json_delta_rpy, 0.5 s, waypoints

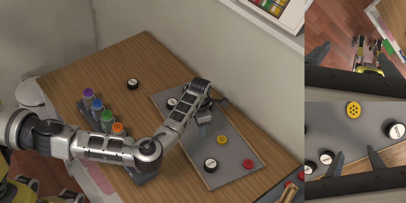R 365 -621 920, 4 -8 -100, -87 -49 0, 54. L 348 249 1169, 0 0 -100, 0 -100 0, 110. Base. Camera -479 -719 1973, 64 21 -74, 31 -95 0

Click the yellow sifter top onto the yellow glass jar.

{"right": {"position": {"x": 32.6, "y": -87.2, "z": -36.9}, "rotation": {"roll": -1.6, "pitch": -0.9, "yaw": -1.7}}, "left": {"position": {"x": 0.0, "y": 0.0, "z": -0.1}, "rotation": {"roll": 0.0, "pitch": 0.1, "yaw": 0.0}}}
